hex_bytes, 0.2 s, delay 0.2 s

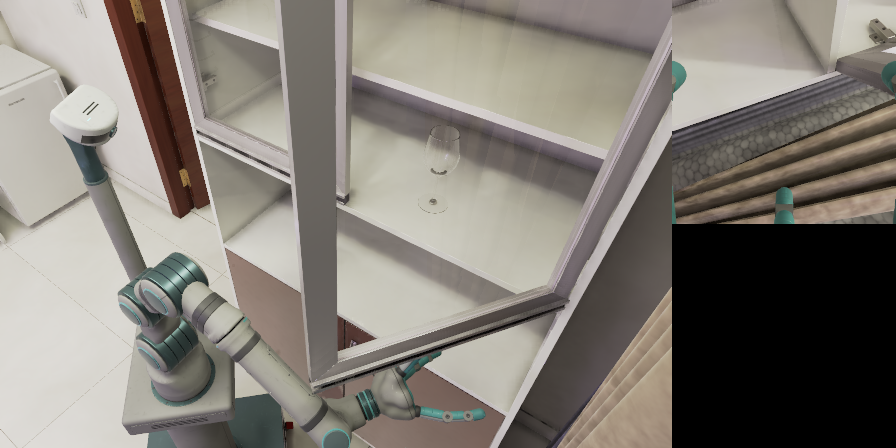R 241 954 542, 92 -18 35, 14 -68 -72, 184, tips 0 -106 179, 91 53 179, -91 53 179. Camera 1269, 0 70 72, 100 1 0

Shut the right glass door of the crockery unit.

7B99C784975B8578AD000800800800800800800800800800
